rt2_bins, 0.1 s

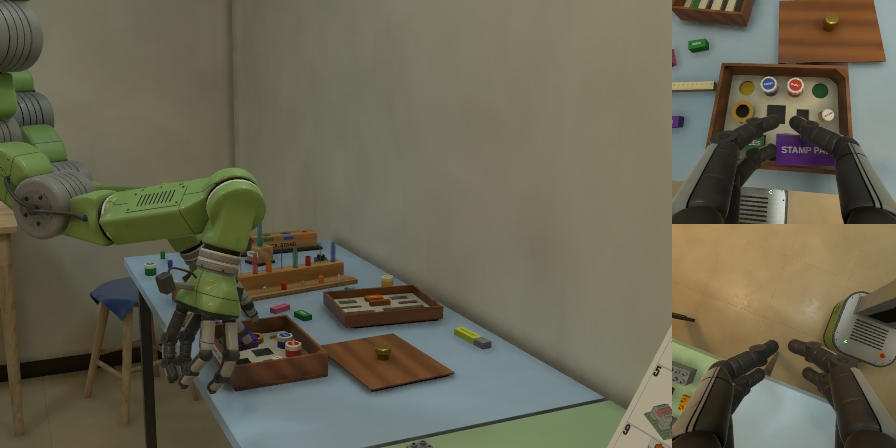R 302 -507 127, -31 -13 -94, -39 92 0, 10, tips 18 -13 147, 18 13 147, -18 29 147, -18 -31 147. L 465 -209 92, 50 7 -86, 4 -100 -5, 10, tips 18 13 147, 18 -13 147, -18 -15 146, -18 70 145. Base. Camera 90 -1535 572, 38 90 -21, 92 -39 1

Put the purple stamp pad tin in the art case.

0 128 128 128 128 128 128 235 128 128 128 128 128 128 128 128 128 128 128 128 129 128 128 128 128 128 235 128 128 128 128 128 128 128 128 128 128 128 128 128 128 128
